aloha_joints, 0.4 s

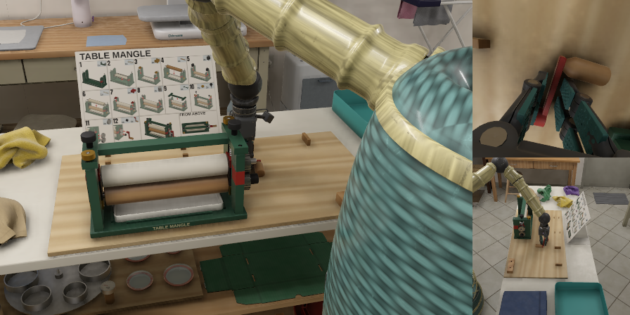R joints 114 -3 -43 99 65 -45 66, 672 -555 33, 0 0 -100, -61 79 0, 22. Torso joints 658. Base. Camera 65 462 706, 46 -74 -49, -84 -54 2
[1.990, -0.045, -0.759, 1.736, 1.143, -0.784, 1.153, 0.20, 0.658, 0.000, 0.000, 0.000]

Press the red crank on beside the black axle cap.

[1.990, -0.045, -0.759, 1.737, 1.142, -0.785, 1.154, 0.00, 0.658, 0.000, 0.000, 0.000]
